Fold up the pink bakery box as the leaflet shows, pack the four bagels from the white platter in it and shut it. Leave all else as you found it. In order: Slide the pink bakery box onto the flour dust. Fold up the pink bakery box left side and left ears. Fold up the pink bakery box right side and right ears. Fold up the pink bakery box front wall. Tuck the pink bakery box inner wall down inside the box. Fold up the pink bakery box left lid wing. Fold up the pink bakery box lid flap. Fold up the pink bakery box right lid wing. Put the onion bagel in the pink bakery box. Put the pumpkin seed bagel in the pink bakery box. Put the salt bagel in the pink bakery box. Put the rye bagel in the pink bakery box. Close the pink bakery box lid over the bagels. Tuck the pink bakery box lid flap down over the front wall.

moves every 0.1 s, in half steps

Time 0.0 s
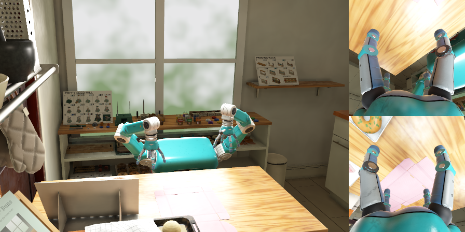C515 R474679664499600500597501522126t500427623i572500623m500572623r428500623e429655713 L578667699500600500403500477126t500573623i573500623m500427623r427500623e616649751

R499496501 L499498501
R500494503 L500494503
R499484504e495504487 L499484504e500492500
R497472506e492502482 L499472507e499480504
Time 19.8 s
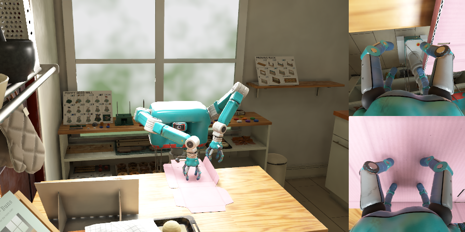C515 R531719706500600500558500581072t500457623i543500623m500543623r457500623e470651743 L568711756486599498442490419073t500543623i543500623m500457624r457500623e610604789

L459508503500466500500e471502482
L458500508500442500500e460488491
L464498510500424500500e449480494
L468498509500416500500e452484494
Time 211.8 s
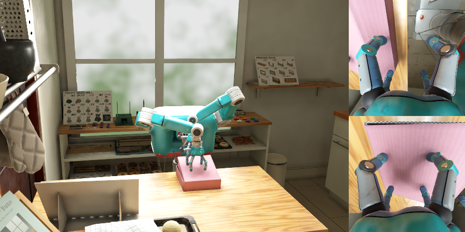C515 R536696688500600500554500584098t500444624i556500623m500556623r444500623e466626702 L533694737502600491416506554102t500557623i558500623m500442624r442500623e594601740

R500498500
Ri498500501
hold
L500502497497500500500
L501512487493500499500
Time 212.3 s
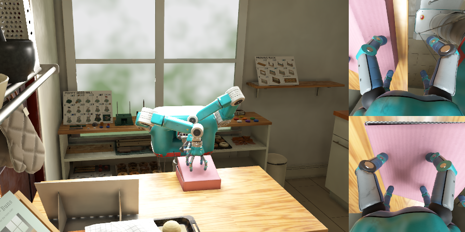C515 R536696688500600500554500584098t500444624i556500624m500556623r444500623e466626702 L533694736502600491416507554102t500557623i558500623m500442624r442500623e594601740

Ri499500500 L501518482489500498500
L501518484489500498500
L502516486489500498500
Ri501500499 L504514484490498496500e480496501
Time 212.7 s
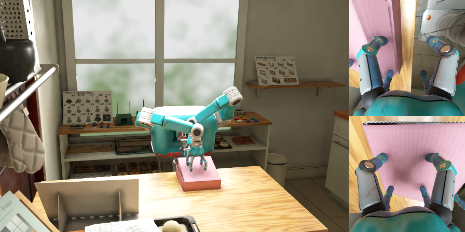C515 R536696688500600500554500584098t500444624i555500624m500556623r444500623e466626702 L534698733503599484416512554102t500557623i557500624m500442624r442500623e590602739

L505510486491498498500e483496504
L502504489493500499500i502500499
R499500501i501500500 L503506494
R499508499 L500516500
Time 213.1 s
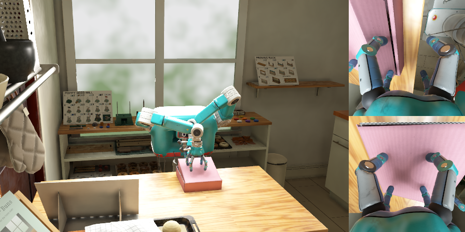C515 R536696688500600500554500584098t500444624i556500623m500556623r444500623e466626702 L534700730505597478416516552102t500557623i557500623m500443624r442500623e587601740

R497516497 L499522504
R499518501 L499522507
R499514507 L499518507i502500500
Ri499500500 L499510504
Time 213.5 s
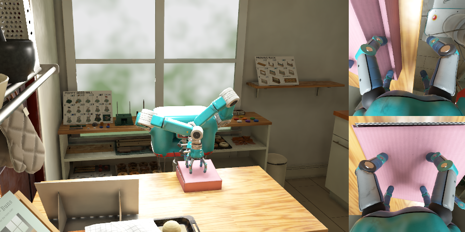C515 R536699688500600500554500584098t500444624i556500623m500556623r444500623e466628701 L534705731505597478416516552102t500557623i557500623m500443624r442500623e585603738

R500502503 L493496510504500501500i502500500
R500502503 L486482525509500502500i502500500
R500508503 L485474535513500504500i501500500
R499514504 L488470537519500503500i499500500
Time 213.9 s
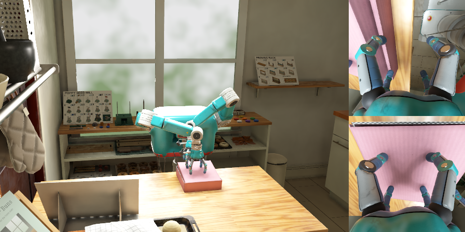C515 R536700688500600500554500584098t500444624i556500623m500556623r444500623e466629701 L532704734504598482416513553102t500557623i559500623m500443624r442500623e586603738

R499520504i499500501e503502500 L493474529519500503500
R499524504e504506498
R500520503
hold
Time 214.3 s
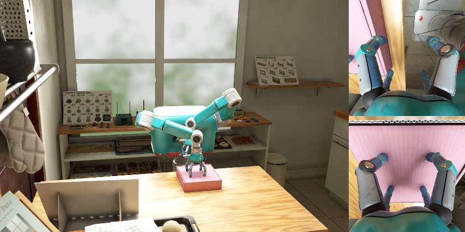C515 R535706689500600500554500584098t500444623i556500623m500556623r444500623e467630701 L531700739502600492416506554102t500557623i558500623m500443624r442500623e589604737

hold
R499502501
Ri501500499
hold
Rt500500499
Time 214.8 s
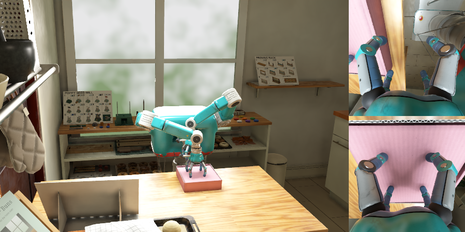C515 R535706689500600500554500584098t500444623i555500623m500556623r444500623e467630701 L531700739502600492416506554102t500557623i558500623m500443624r442500623e589604737

R497480500 L510478492501500501500
R493442502 L527446479504500501500
R476420500 L552434472507502501500e586490524
R448428498e447458508 L575446474507502501500e598496529
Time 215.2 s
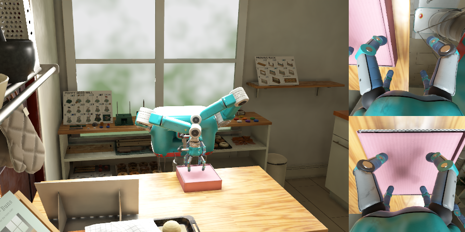C515 R533696689500600500554500584098t500444622i556500623m500556623r444500623e463626702 L537691735501600494416504554102t500557623i558500623m500443624r443500623e600602740

R425444494e428462508 L588458475506500500500e604502535
R415458493e418472509 L592464476503500500500e600508539
R412464493t500500501 L592466476503500500500e593512544
R410466491499500501500 L594466477503500500500e586514548
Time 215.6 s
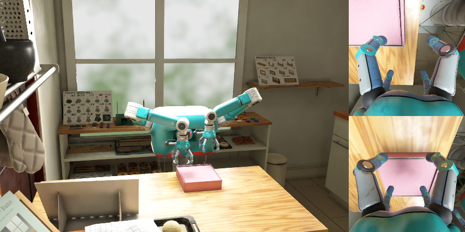C515 R513686687500600500555499584098t500444623i556500623m500556623r444500623e446619704 L559683728500600498416501555102t500557623i558500623m500443624r443500623e622604749

R409466493 L592464476503500500500e577516552
R411466494 L592464476503500500500e569518552
R430472496 L573472482503500500500e549516539
R469486499 L534486493e521508516
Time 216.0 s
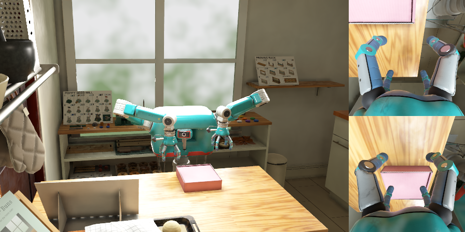C515 R497680686500600500555500584098t500444623i556500623m500556623r444500623e429616709 L576677723499600500416500555102t500557623i558500623m500443624r442500623e637607759

Le501500501
R500498500
hold
hold
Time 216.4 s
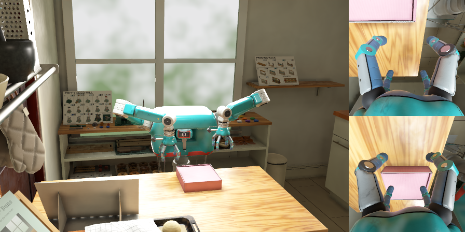C515 R497680686500600500555500584098t500444623i556500623m500556623r444500623e429616709 L576677723500600500416500555102t500557623i558500623m500443624r443500623e637607760

hold
hold
hold
hold
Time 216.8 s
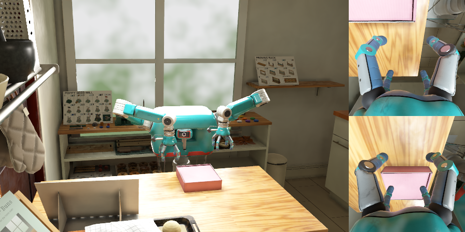C515 R497680685500600500555500584098t500444623i556500623m500556623r444500623e429616709 L576677723500600500416500555102t500557623i558500623m500443624r443500623e637607760

hold
hold
hold
hold
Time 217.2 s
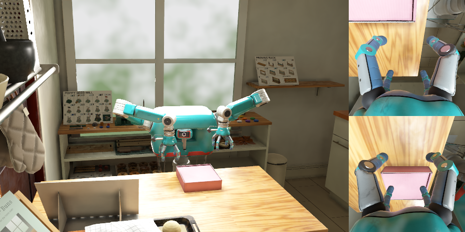C515 R497680685500600500555500584098t500444623i556500623m500556623r444500623e429616709 L576677723500600500416500555102t500557623i558500623m500443624r443500623e637607760

done
